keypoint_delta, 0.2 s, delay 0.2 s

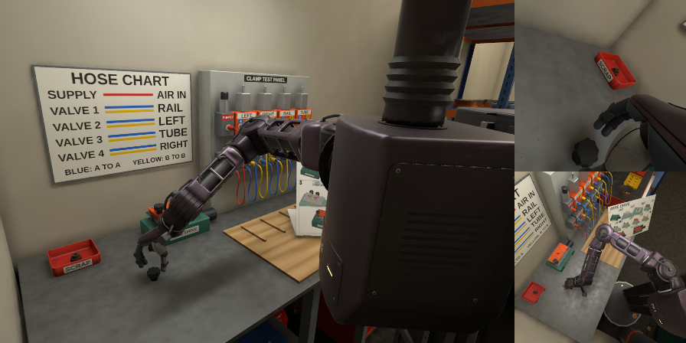R -244 454 624, 0 100 0, -95 0 32, 46, tips 12 10 104, 20 69 106, 5 69 105, -8 34 55, -18 33 50. Base. Camera 497, 1 30 95, 100 -4 0

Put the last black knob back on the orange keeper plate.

R499502501503500499495500501t500500500i500500500m500500500r500500500l500500500 B500500500
